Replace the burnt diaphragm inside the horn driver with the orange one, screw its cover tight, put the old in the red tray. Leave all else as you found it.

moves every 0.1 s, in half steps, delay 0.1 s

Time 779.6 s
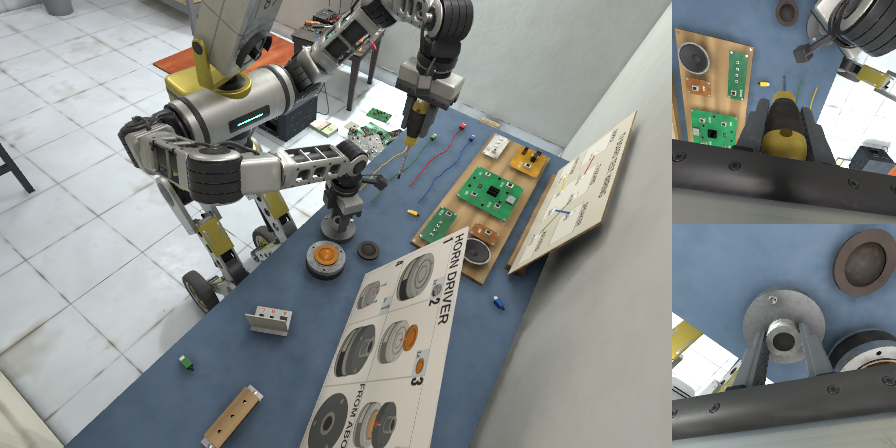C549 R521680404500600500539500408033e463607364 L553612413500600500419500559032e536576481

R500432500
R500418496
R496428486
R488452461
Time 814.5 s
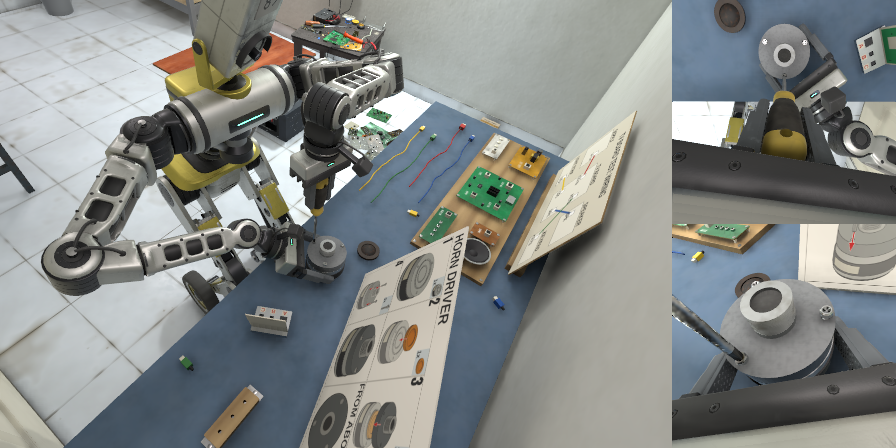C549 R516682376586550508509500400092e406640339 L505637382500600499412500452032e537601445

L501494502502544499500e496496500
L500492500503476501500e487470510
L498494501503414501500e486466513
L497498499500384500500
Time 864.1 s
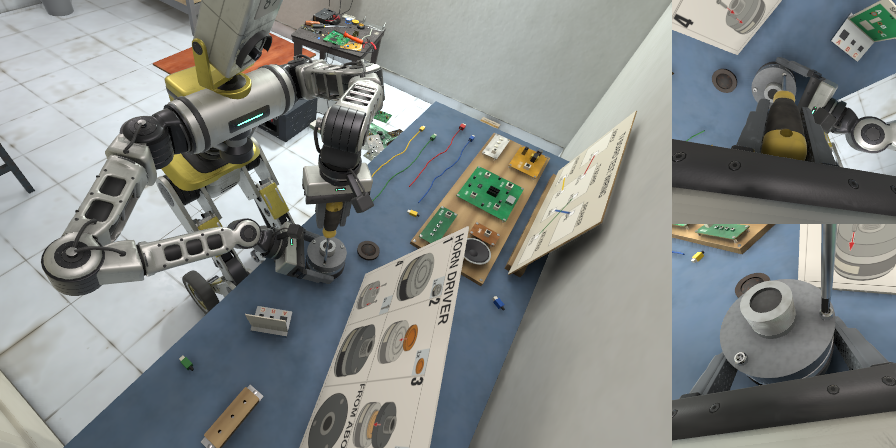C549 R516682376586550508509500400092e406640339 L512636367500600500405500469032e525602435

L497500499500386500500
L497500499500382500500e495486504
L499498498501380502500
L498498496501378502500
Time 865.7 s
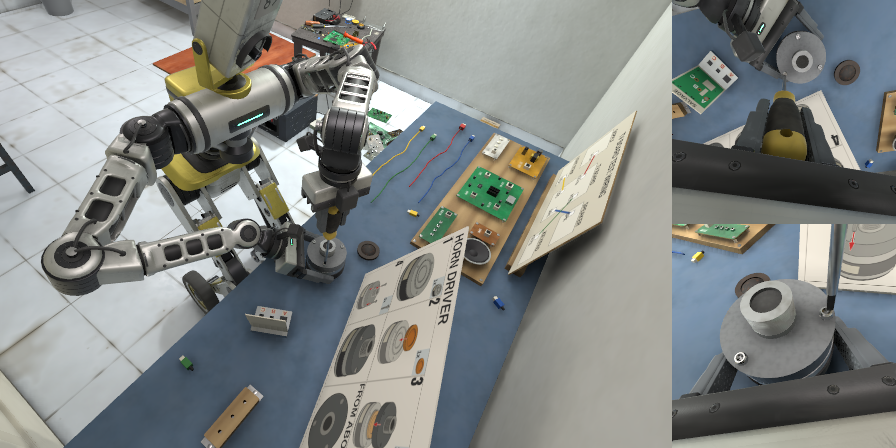C549 R516682376586550508509500400092e406640339 L512636366500600500581500558032e520595436

L504500503501380502500
L502500504502380499500
L499500503502380499500
L499500503500386500500
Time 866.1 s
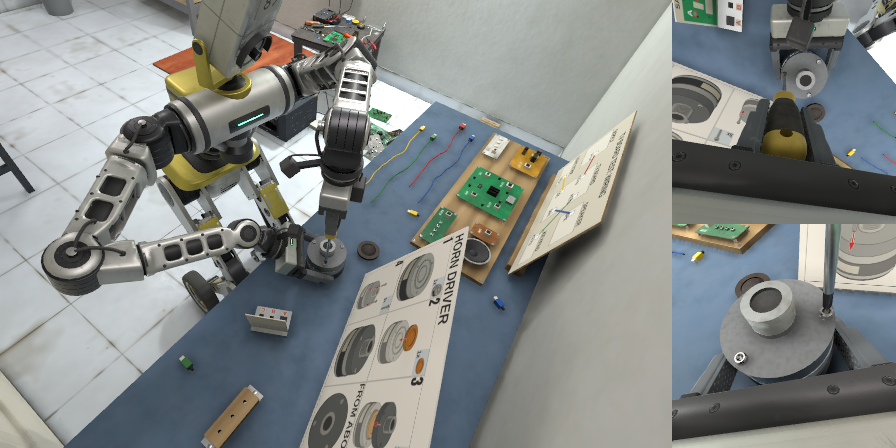C549 R516682376586550508509500400092e406640339 L513636366500600500494500600032e517592438

L501504502500414500500
L501508502501454502500
L501506497500524500500
L501504497499586498500
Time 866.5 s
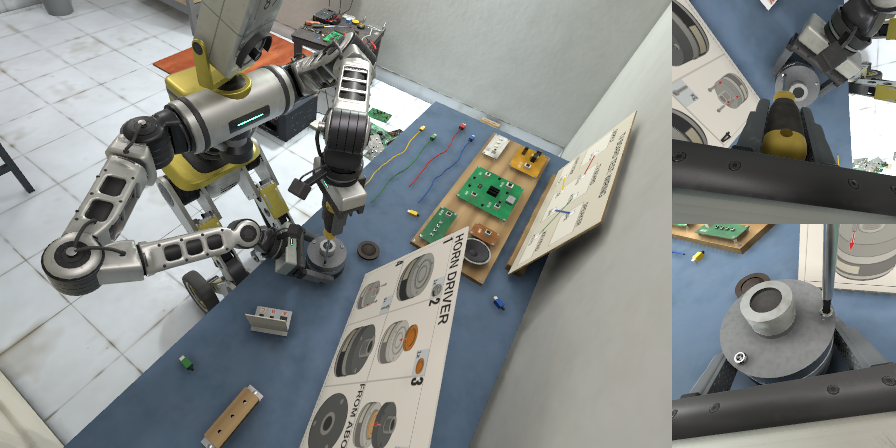C549 R516682376586550508509500400092e406640339 L513636367499600500464500593032e517591438

L500504496499616498500
L500504496499622498500
L498504496499624498500
L499504498498624501500e508506498
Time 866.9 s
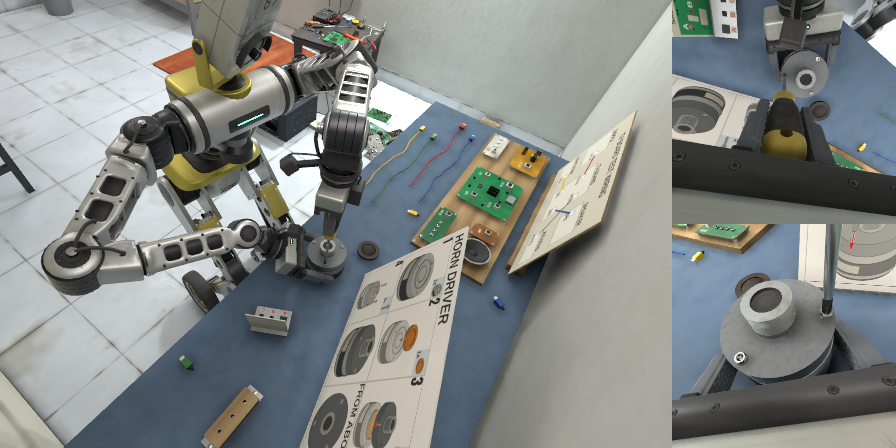C549 R516682376586550508509500400092e406640339 L512636366500600500548500588032e519594437

L499504498498624501500
L498504496498624501500
L496504497498622501500
L497504499498622501500
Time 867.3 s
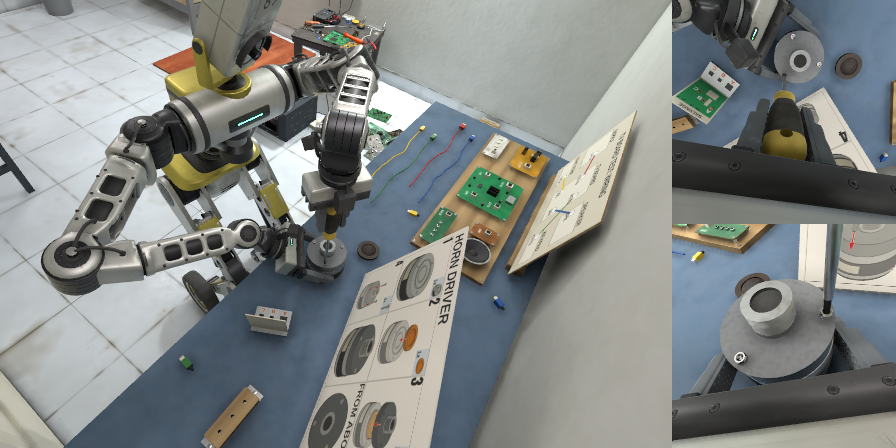C549 R516682376586550508509500400092e406640339 L512636366500600500599500517032e520596436

L497504499498624501500
L497504499498624501500
L498504501498622501500
L498504501498622501500
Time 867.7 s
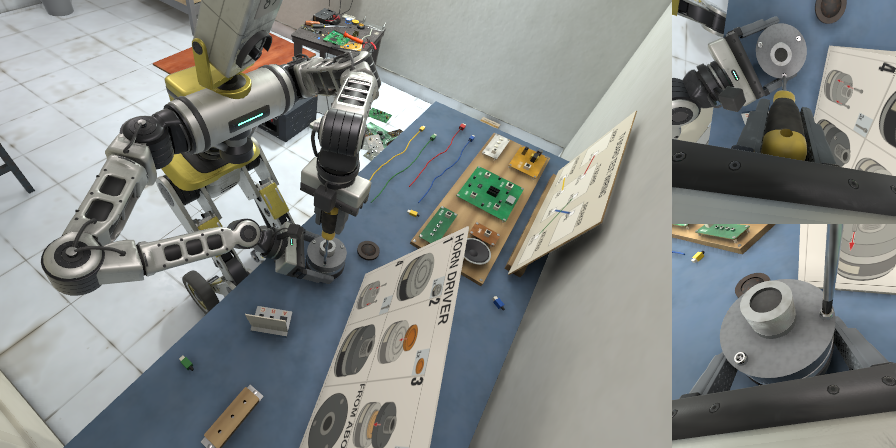C549 R516682376586550508509500400092e406640339 L512636366500600500575500434032e522598436

L498504501498624501500
L498504501500624500500
L499504503501622502500e507506501
L501504502501622502500
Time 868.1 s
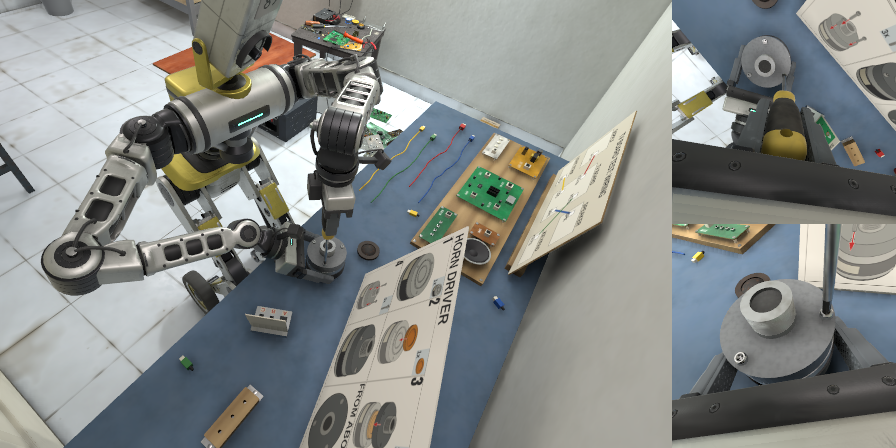C549 R516682376586550508509500400092e405640339 L511636367501600500506500400032e523600435

L501504502501624502500
L501504502501624502500
L502504504500624500500
L504502503500618500500
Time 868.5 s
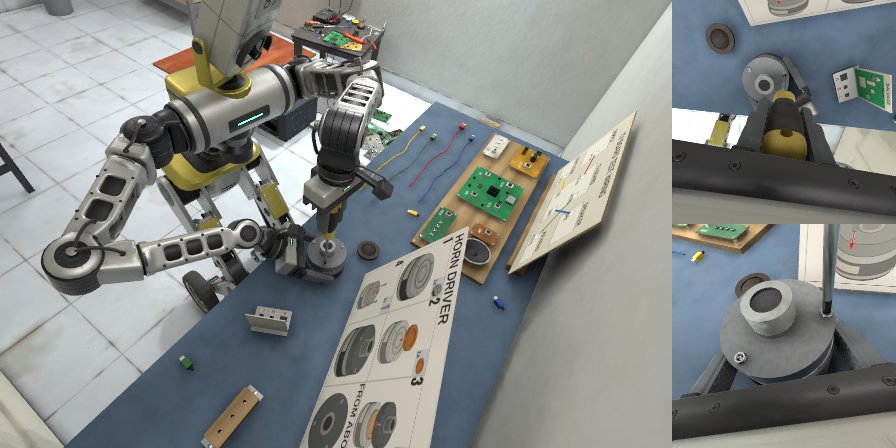C549 R516682376586550508509500400092e406640339 L512636367500600499418500442032e525601435

L503498501501588502500
L503494501503546501500
L498494501502476499500
L496496502502414499500
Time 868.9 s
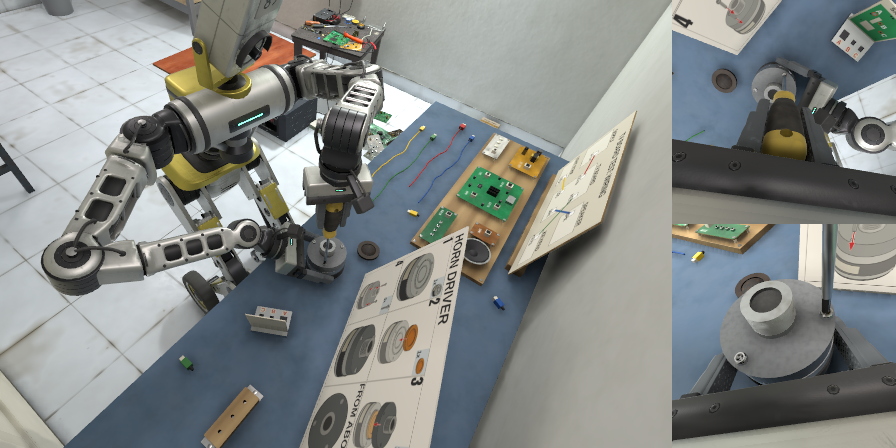C549 R516682376586550508509500400092e406640339 L512636367500600500405500469032e525602435

L497500499500384500500
L499500498500380500500
L499498498500380500500e493486503
L496498497500380500500
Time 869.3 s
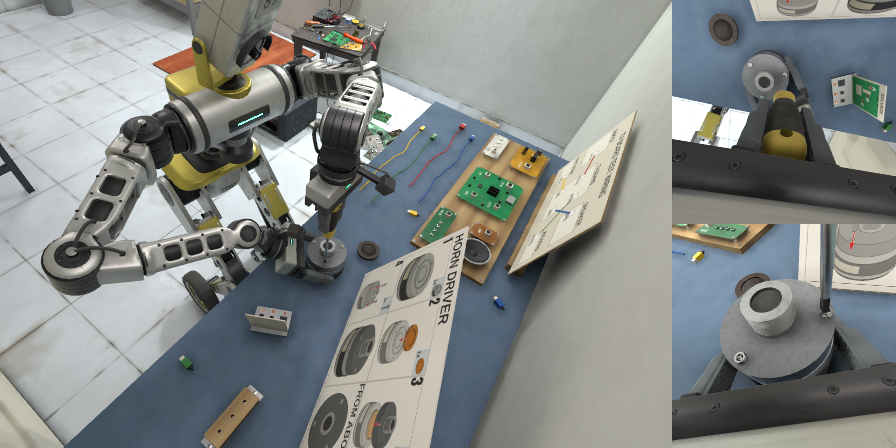C549 R516682376586550508509500400092e406640339 L512636367500600500462500407032e524600435

L498500496500380500500
L500500496500380500500
L501498497500380500500
L499500498500380500500
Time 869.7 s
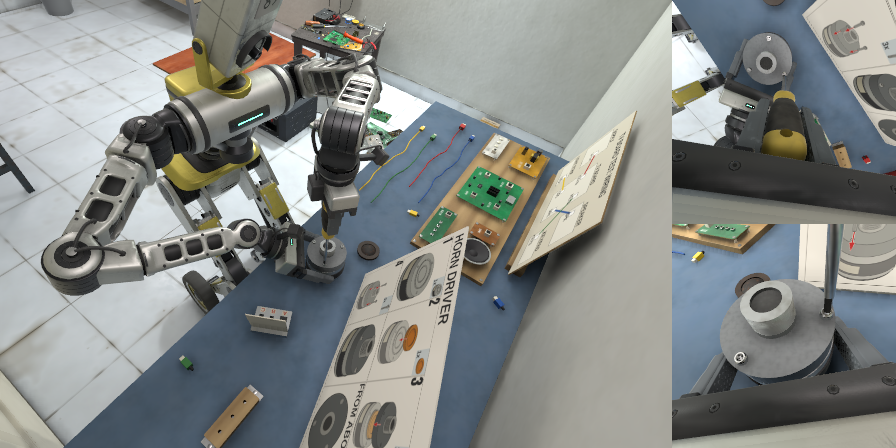C549 R516682376586550508509500400092e406640339 L511636366500600500539500408032e523599435

L501500497500380500500
L501500497500380500500e490488502
L504498498500378500500
L504500498500378500500
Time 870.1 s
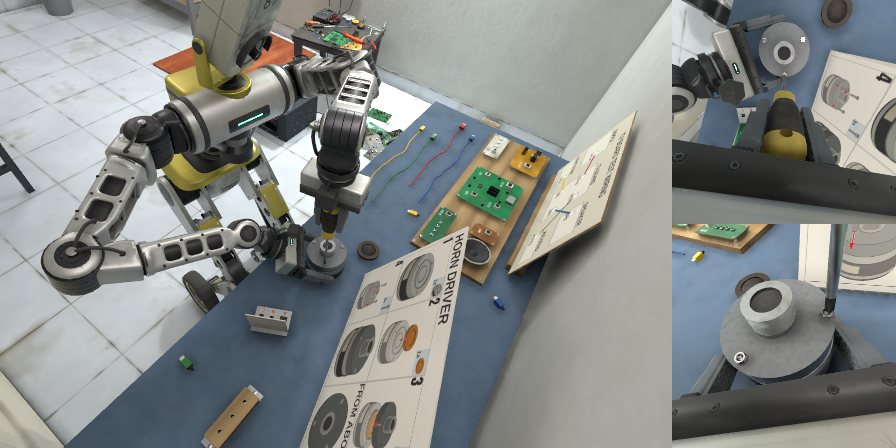C549 R516682376586550508509500400092e406640339 L512636366500600500596500472032e521597436

L503500501501380502500
L503500501500380500500
L503500501500380500500
L503498501500380500500
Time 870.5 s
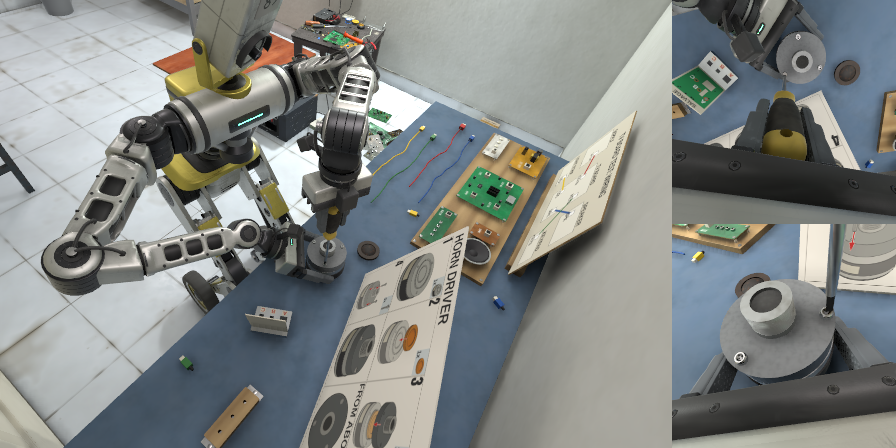C549 R516682376586550508509500400092e406640339 L512636366500600500574500567032e520595437

L503498501501380502500e486486504
L501500502503380501500
L500500504502380499500
L502500504500388500500
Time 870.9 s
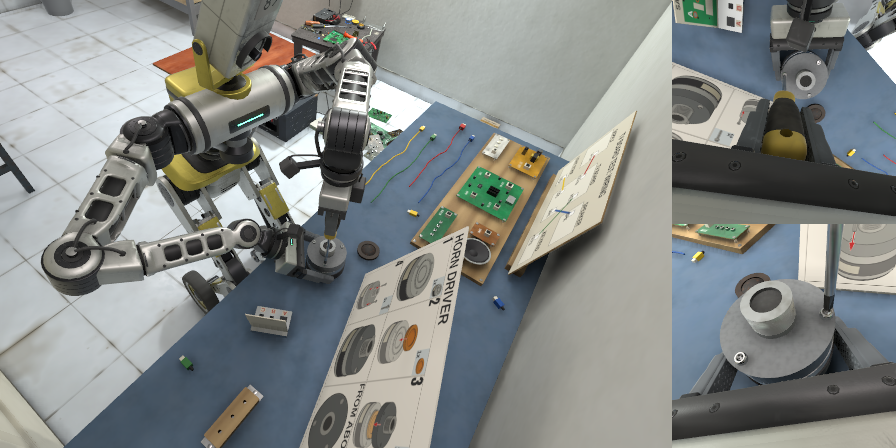C549 R516682376586550508509500400092e406640339 L513636366500600500494500600032e517592438

L501498502500428500500
hold
hold
L500500500500500500500
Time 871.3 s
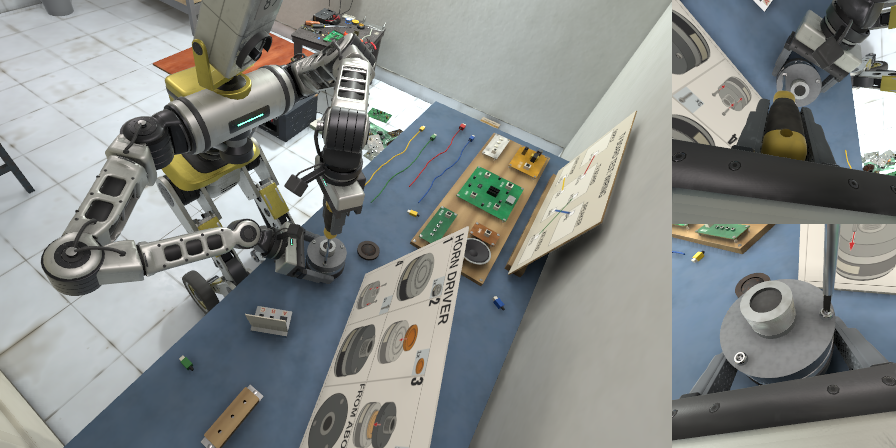C549 R516682376586550508509500400092e406640339 L513636367500600500463500593032e517591438

hold
L500502500500498500500
L500506500500484500500
L500508500500480500500
L502506499500528500500
L501504497500588500500
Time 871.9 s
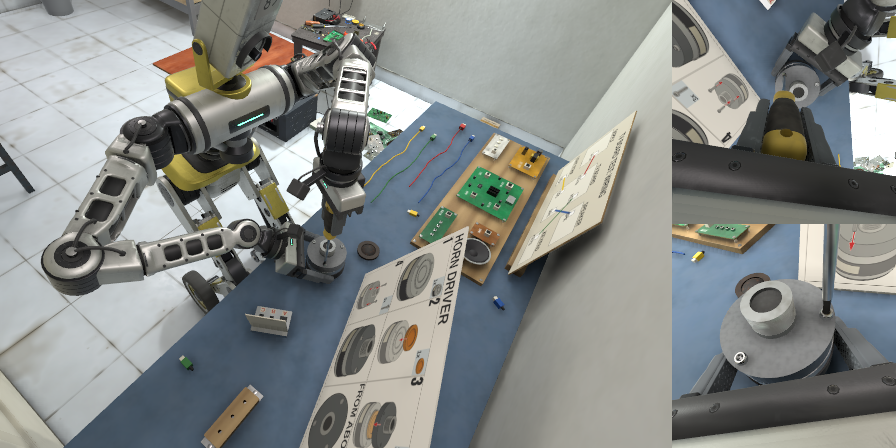C549 R516682376586550508509500400092e406640339 L513636367500600500457500590032e517591438

L501504497499616498500
L500504496499622498500
L500504496500622500500
L498504496498622501500
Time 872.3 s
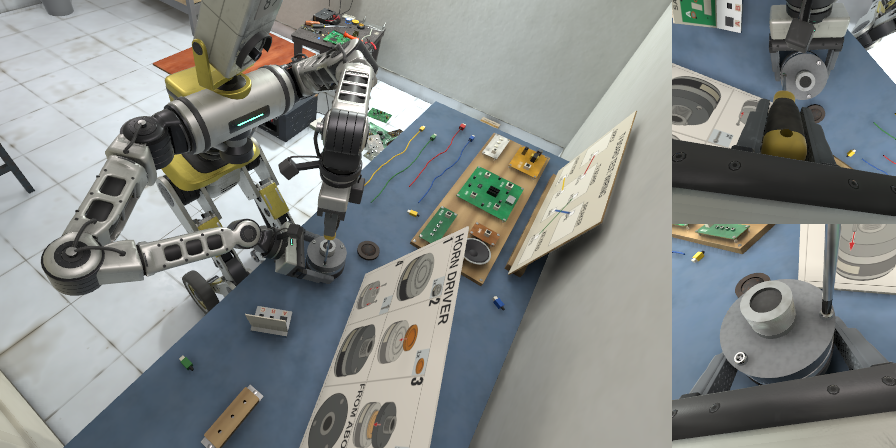C549 R516682376586550508509500400092e406640339 L512636366500600500538500592032e519595436

L497504499497622499500e509504500
L496504497497622499500
L496504497498622501500
L499504498498624501500
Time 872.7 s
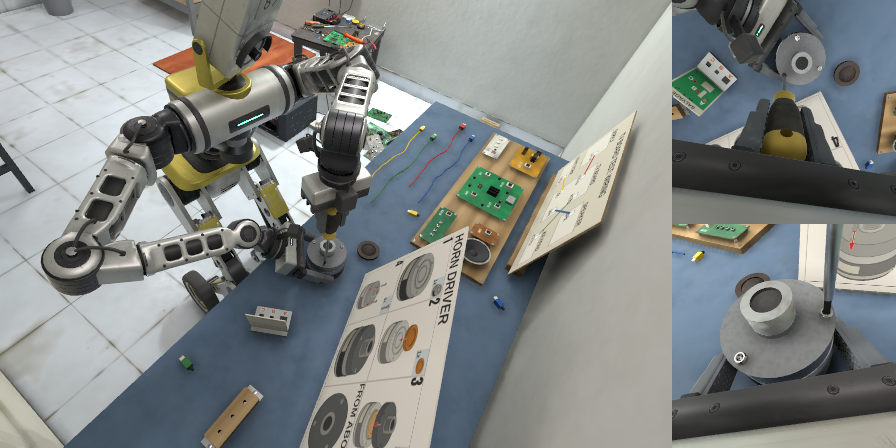C549 R516682376586550508509500400092e406640339 L512637366500600500596500528032e520596436

L497504499498624501500
L497504499498622501500
L498504501498622501500
L498504501498622501500
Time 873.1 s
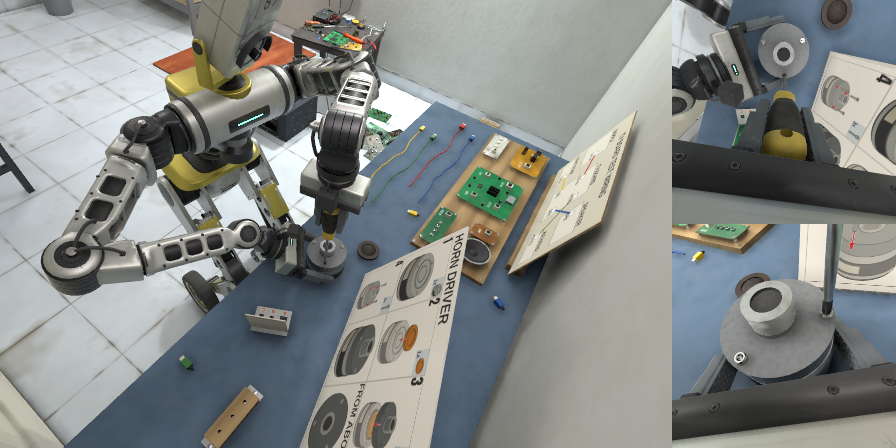C549 R516682376586550508509500400092e405640339 L512637366500600500588500452032e522598436

L498504501500622500500
L498504501500624500500e506506499
L499504503500624500500
L501504502501622502500
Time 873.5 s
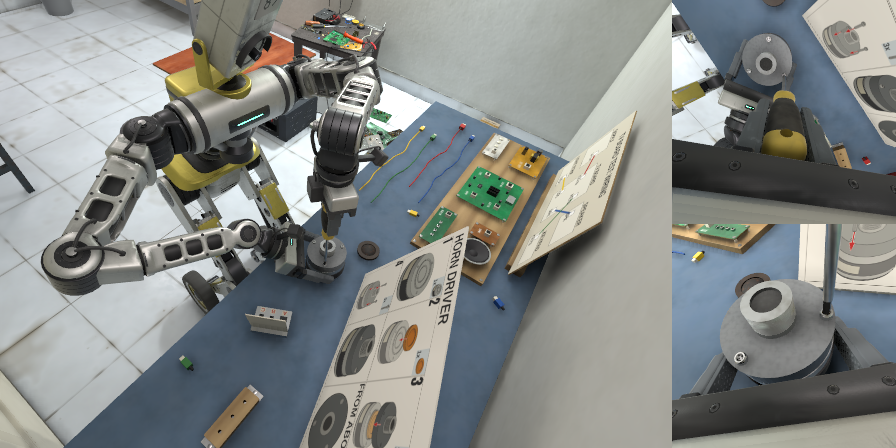C549 R516682376586550508509500400092e405640339 L511637367501600500506500400032e524600436

L501504502501622502500
L501504502500622500500
L501504502500622500500
L503502501501618502500
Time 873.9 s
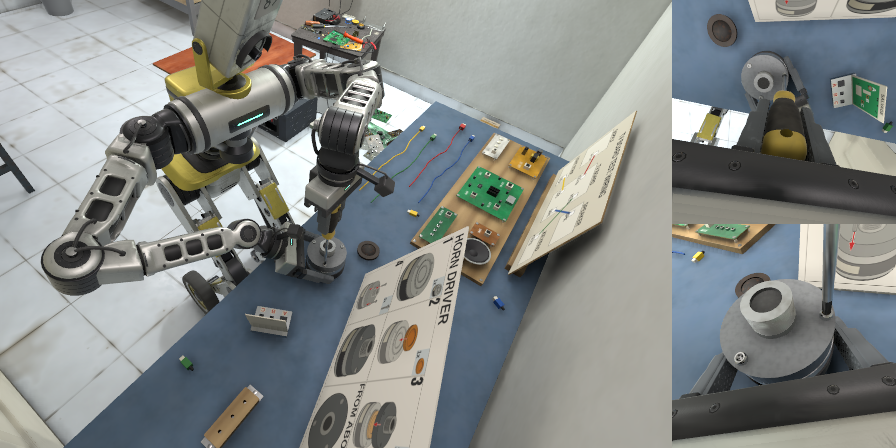C549 R516682376586550508509500400092e405640339 L512637367500600499426500433032e525602435

L503498501501588502500
L501494502500546500500
L498494501500476500500
L498496501500414500500
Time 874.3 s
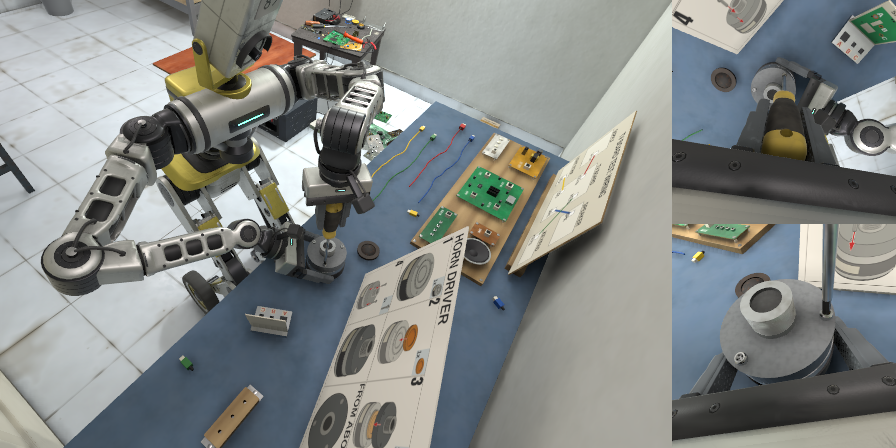C549 R516682376586550508509500400092e405640339 L512636367500600500402500479032e526603435

L497500499502386499500e491486504
L497500499501380502500
L498498496501380502500
L499498498500380500500
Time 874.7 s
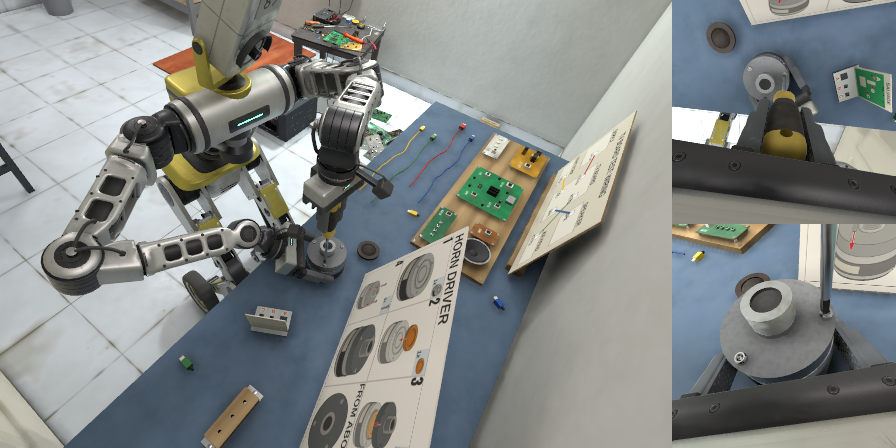C549 R516682376586550508509500400092e406640339 L511636367500600500443500418032e524601435

L498500496500380500500
L498500496500380500500
L501500497500380500500
L501500497500380500500
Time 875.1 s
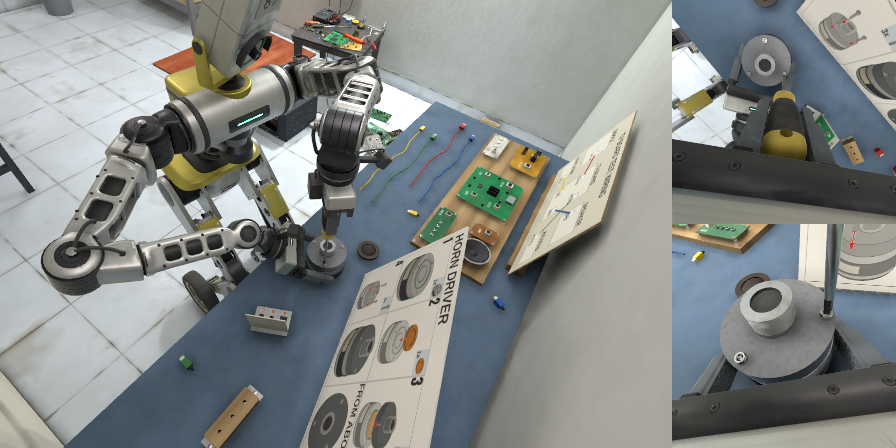C549 R516682376586550508509500400092e406640339 L511636366500600500539500408032e523599435

L501500497501380502500
L501500497501380502500
L502498499500380500500e490486502
L504498498500378500500
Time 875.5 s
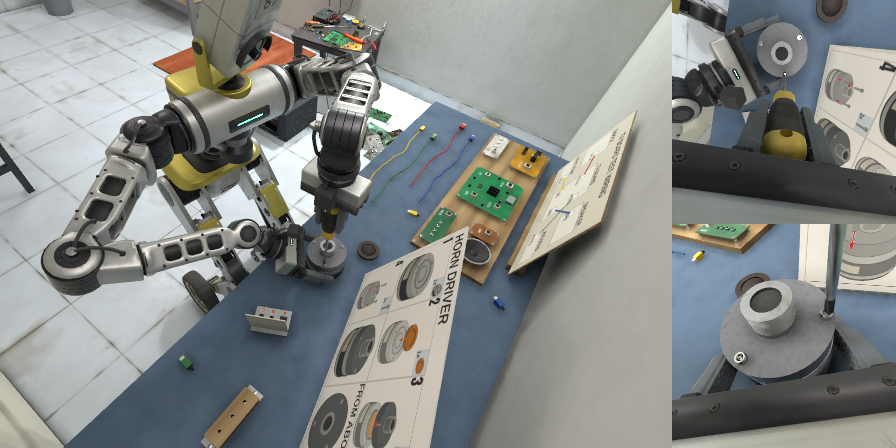C549 R516682376586550508509500400092e405640339 L512636366499600500592501462032e522598435

L504500498500378500500
L504500500502380499500
L503500501502380499500
L501500502500380500500
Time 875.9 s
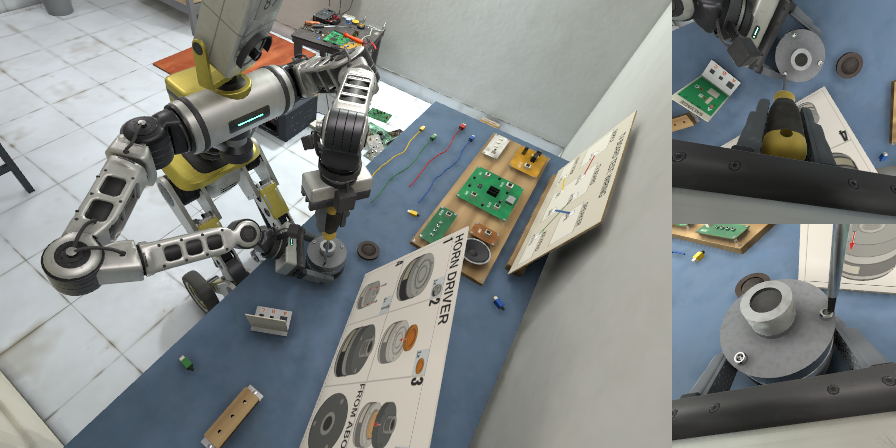C549 R516682376586550508509500400092e406640339 L512636366500600500581500558032e519595436

L502500504500380500500
L502500504501380502500e492484506
L501500502501380502500
L501500502502384499500
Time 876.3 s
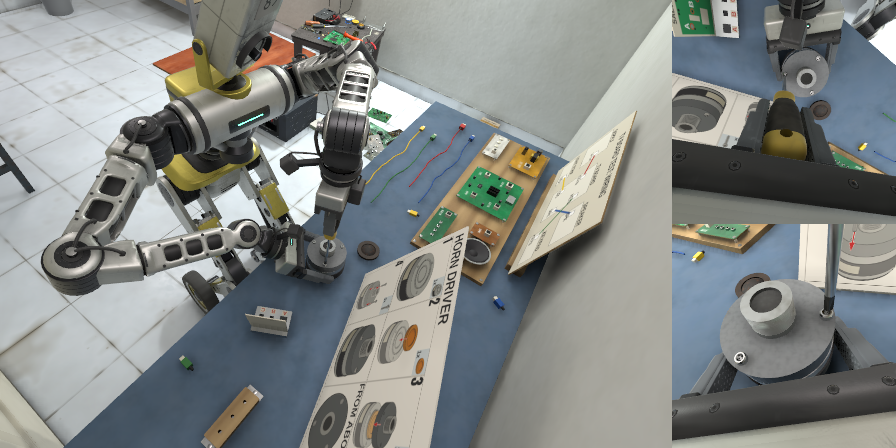C549 R516682376586550508509500400092e405640339 L513636366500600500517500599032e519593437

L499504503502414499500
L501506502500456500500
L502506499500524500500
L501504497500586500500
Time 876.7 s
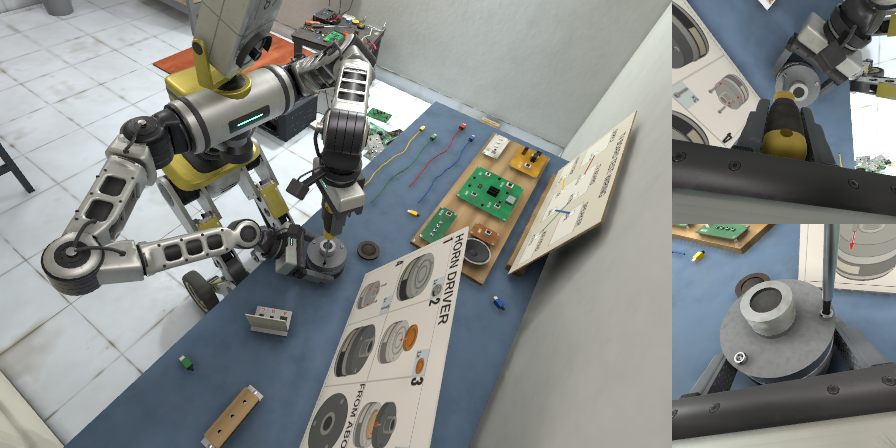C549 R516682376586550508509500400092e406640339 L513637367500600500456500590032e518591438

L500504496499616498500
L499504498499622498500
L501504497498622501500
L499504498498622501500
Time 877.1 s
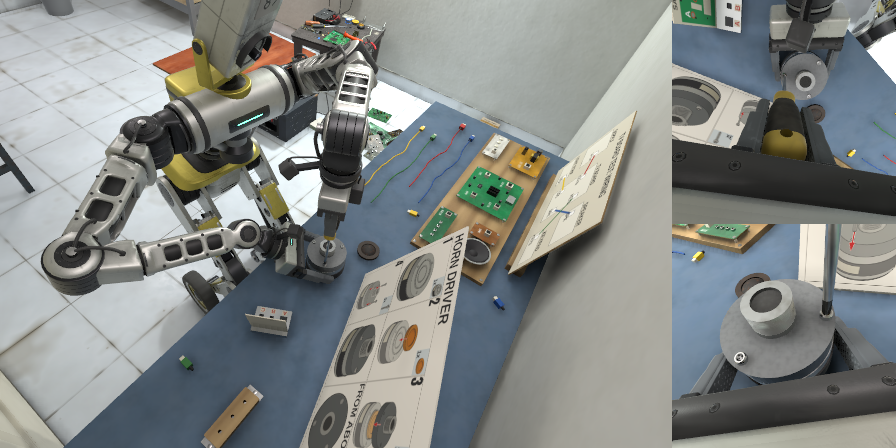C549 R516682376586550508509500400092e406640339 L512637366500600500528500596032e519594437

L498504496500622500500
L496504497499624498500e504506498
L497504499498624501500
L497504499498622501500
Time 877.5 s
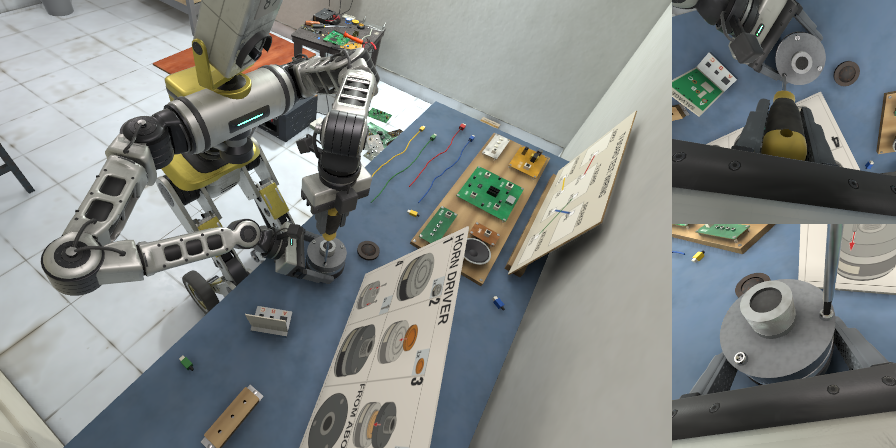C549 R516682376586550508509500400092e406640339 L512637366500600500596499527032e521596436

L497504499498622501500
L497504499498622501500
L498504501498622501500
L498504501498624501500
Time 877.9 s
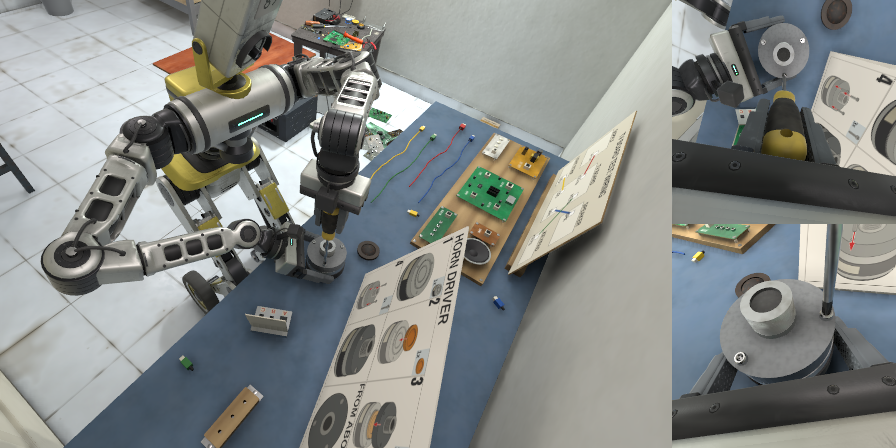C549 R516682376586550508509500400092e405640339 L512637366500600500588500452032e522598436

L498504501500624500500
L498504501500622500500
L499504503501622502500
L501504502501622502500e505506502
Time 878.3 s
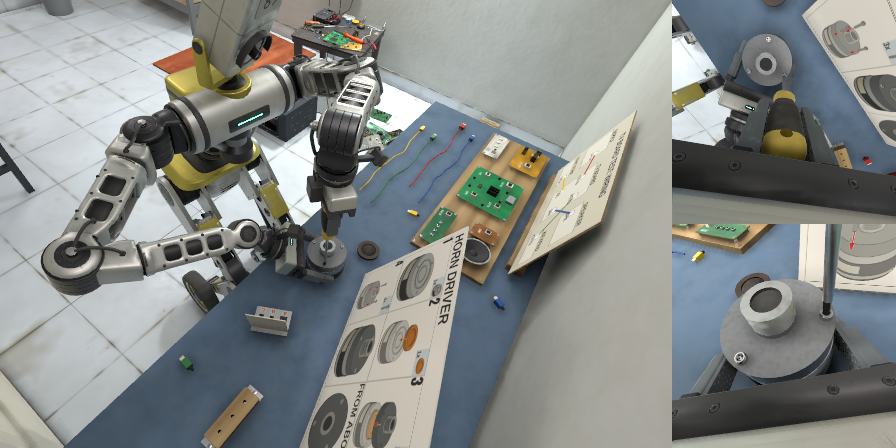C549 R516682376586550508509500400092e405640339 L511637367501600500517500401032e524600435

L501504502501622502500
L501504502500622500500
L503504501500624500500
L503504501501616502500
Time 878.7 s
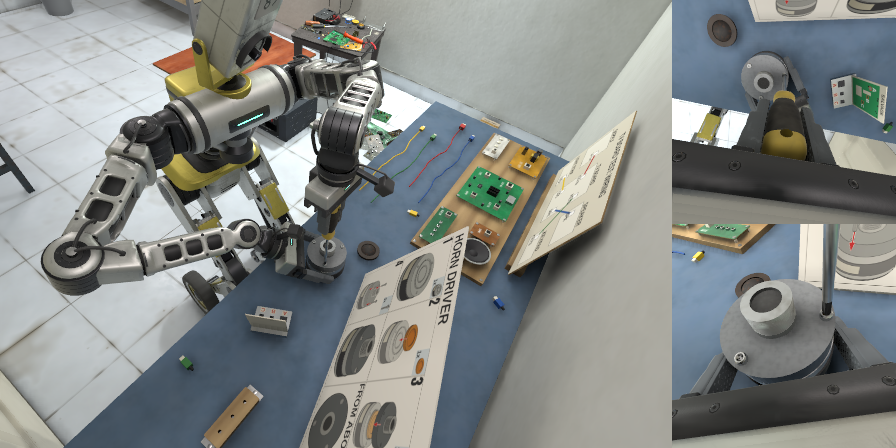C549 R516682376586550508509500400092e405640339 L512637367501600499434500425032e525601435

L503504501501572502500
L501504502500528500500
hold
hold
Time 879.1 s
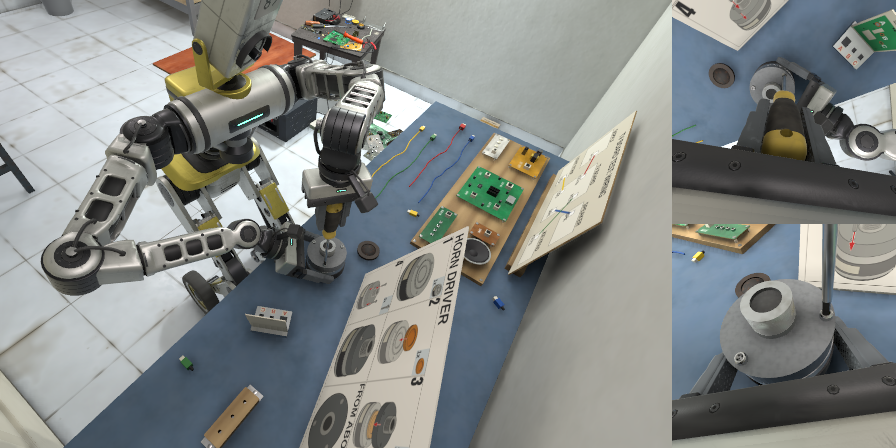C549 R516682376586550508509500400092e405640339 L512637367500600499404500471032e526603435

L500498500502516499500
L500494500502520499500
L498494501502472499500
L498496501500414500500
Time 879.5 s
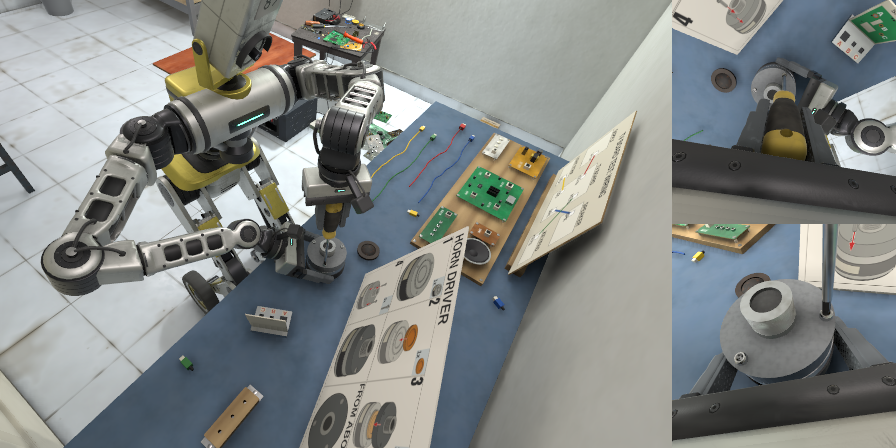C549 R516682376586550508510500400092e405640339 L512636367500600500403500476032e525602435

L497500499501386502500
L499500498501380502500
L498498496500380500500
L496498497500380500500
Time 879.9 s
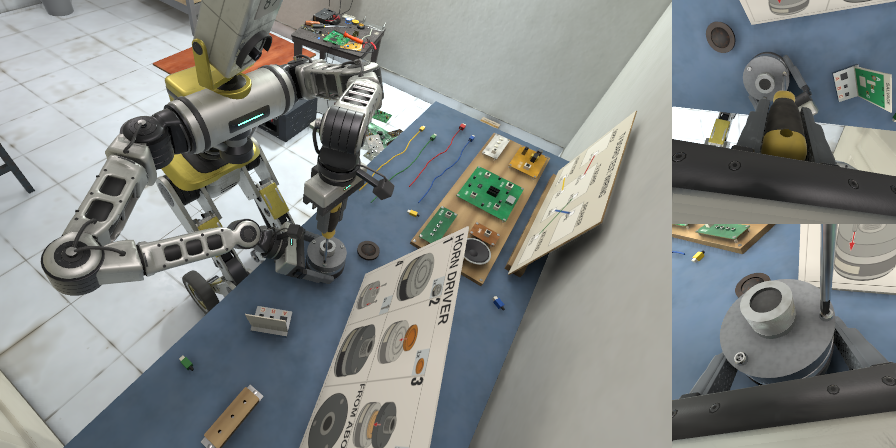C549 R516682376586550508510500400092e405640339 L512636367500600500452500412032e524601435

L499500498500380500500e493486503
L501500497500380500500
L501500497500380500500
L499500498501380502500
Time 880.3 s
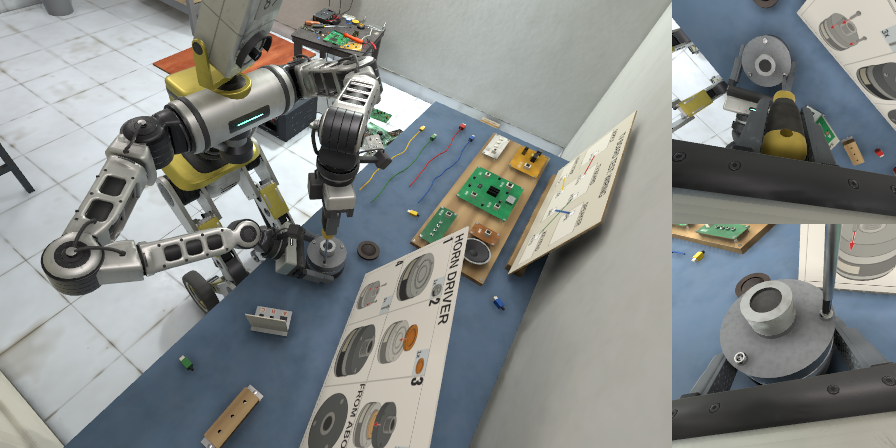C549 R516682376586550508510500400092e405640339 L511636366500600500539500408032e523599435

L501500497500380500500
L503500496500380500500
L501498497500380500500
L502498499500378500500
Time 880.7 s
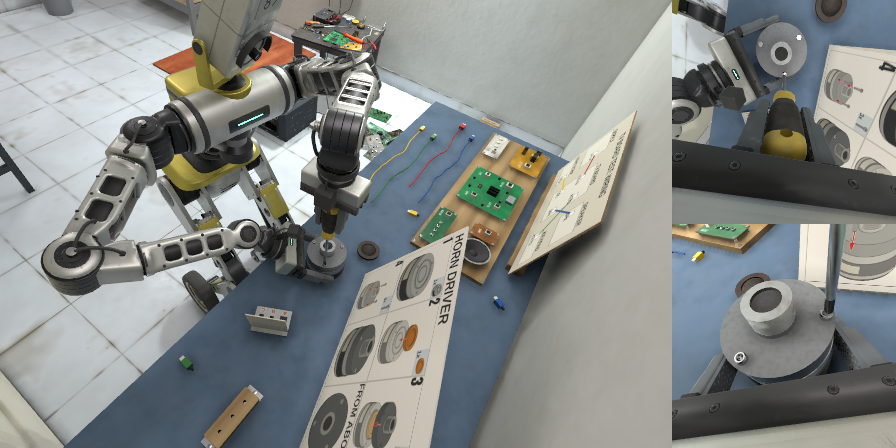C549 R516682376586550508510500400092e405640339 L512636366500600500596500472032e521597436

L504500500500378500500e493486503
L504500500501380502500
L503500501501380502500
L501500502502380499500
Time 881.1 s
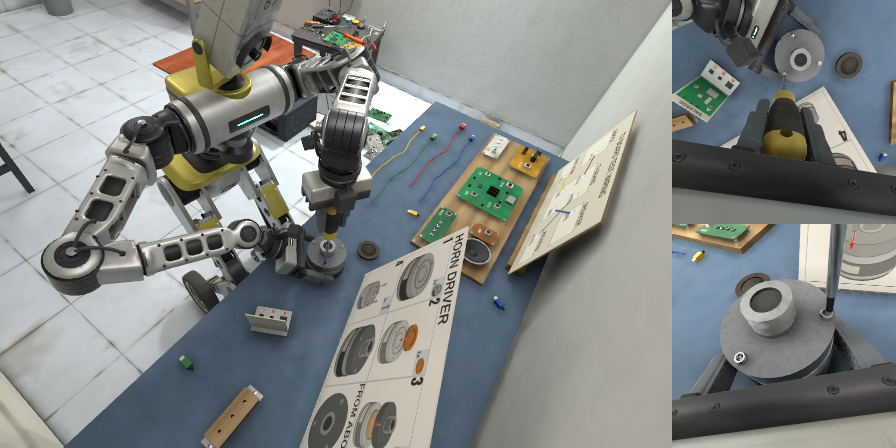C549 R516682376586550508510500400092e405640339 L512636366499600500581501558032e520595436

L502500504502380499500
L501500502500380500500
L502500504500380500500
L502500504501384502500e489484505
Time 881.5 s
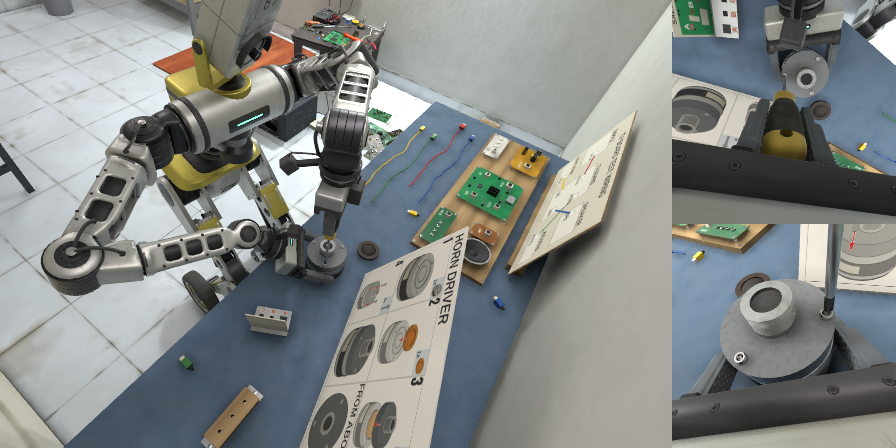C549 R516682376586550508510500400092e405640339 L513636366500600500517500599032e519593437

L501504502501414502500
L500506500500456500500
L499506498500524500500
L501504497499586498500
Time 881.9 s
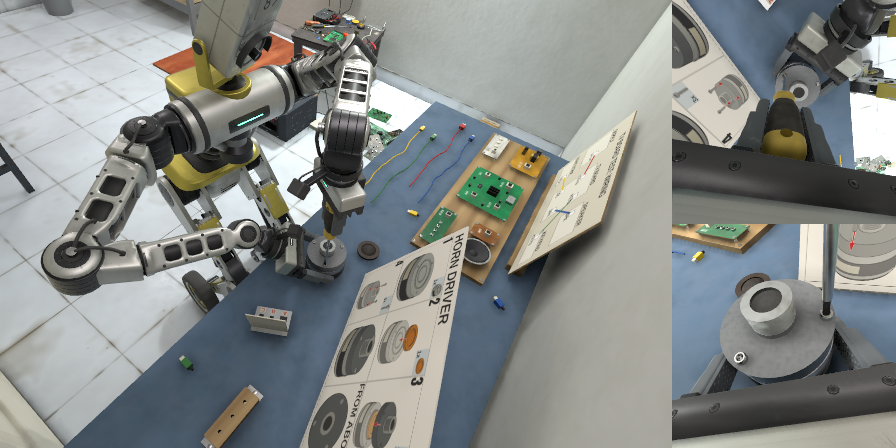C549 R516682376586550508510500400092e405640339 L513637367499600500456500590032e518591438

L500504496499616498500
L500504496500622500500
L500504496500622500500
L499504498497622499500
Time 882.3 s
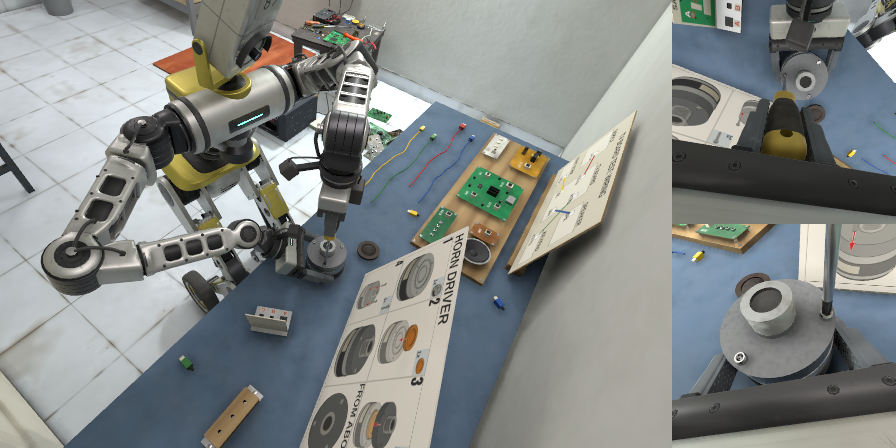C549 R516682376586550508510500400092e405640339 L513637366500600501538500592032e519595436

L499504498498622501500
L499504498498624501500
L496504497498624501500
L497504499498622501500
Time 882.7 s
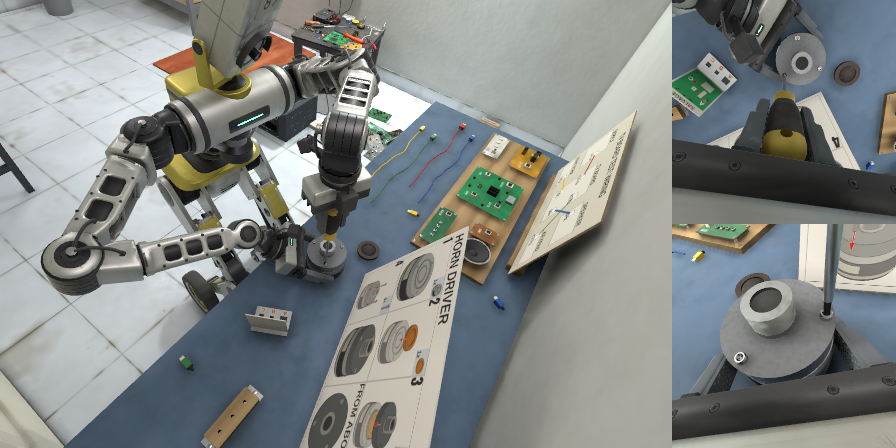C549 R516682376586550508510500400092e405640339 L512637366500600500596500527032e521597436

L497504499498622501500e507504501
L498504501498622501500
L498504501498622501500
L498504501498622501500
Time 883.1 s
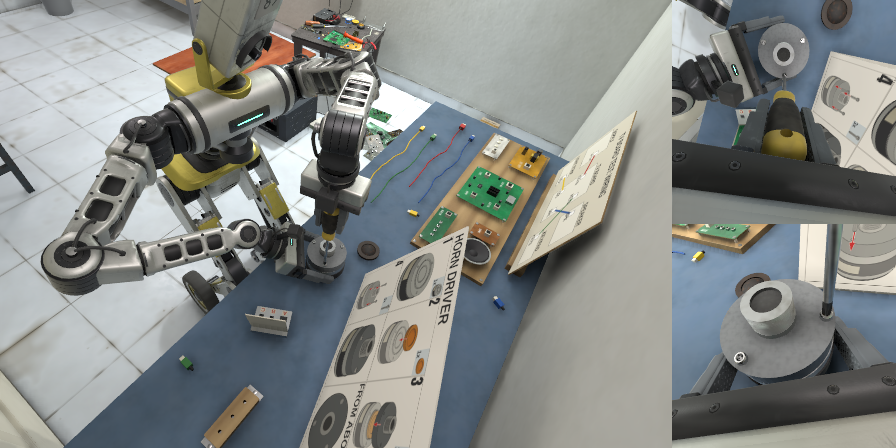C549 R516682376586550508510500400092e405640339 L512637366500600500588500452032e522598436

L498504501500624500500
L498504501500624500500
L499504503501622502500
L501504502499622503500
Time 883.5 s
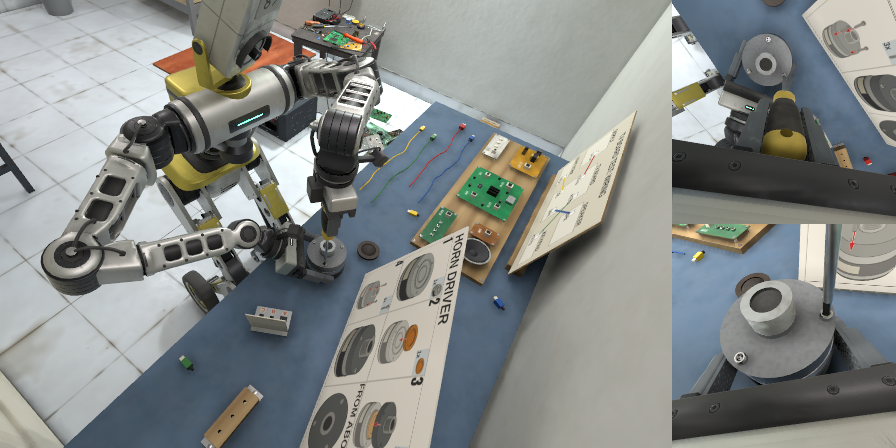C549 R516682376586550508510500400092e405640339 L511637367501600500506500400032e524601435

L501504502501624502500
L501504502500624500500
L501504502500622500500
L504502503501616502500
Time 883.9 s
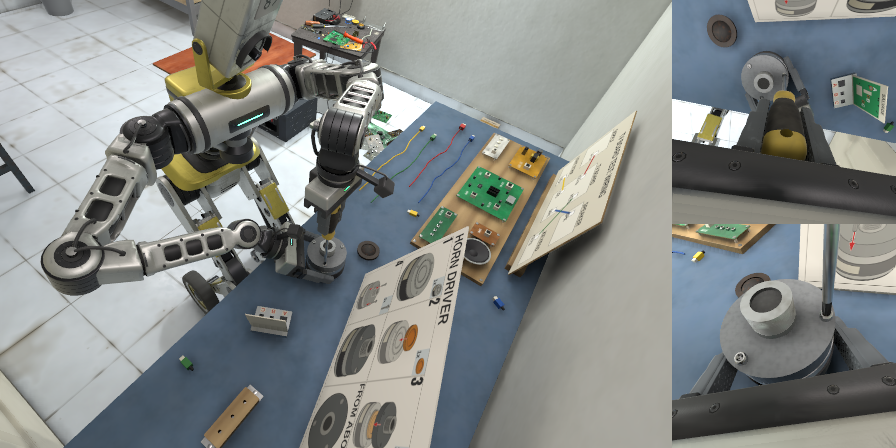C549 R516682376586550508510500400092e405640339 L512637367501600500425500434032e526603435

L503498501501588502500
L501494502501546502500
L498494501500476500500
L498496501502414499500e493486503
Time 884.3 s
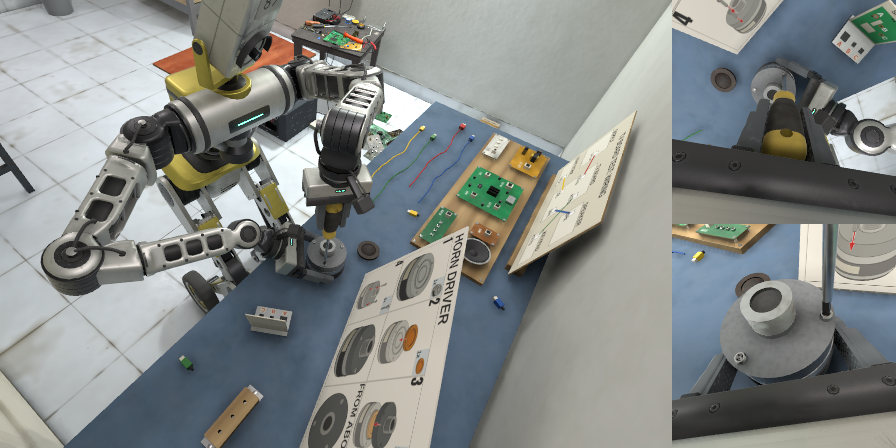C549 R516682376586550508510500400092e405640339 L512636367499600500403499476032e526603435

L497500499502386499500
L497498499500380500500
L498500496500380500500
L499500498500380500500
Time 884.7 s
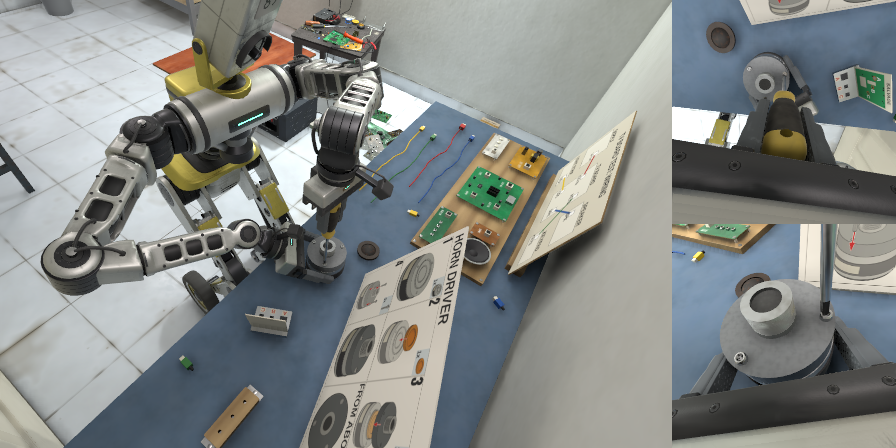C549 R516682376586550508510500400092e405640339 L511636367500600500452500412032e524601435

L499500498500380500500
L499498498500380500500
L500498496500380500500
L500500496500380500500
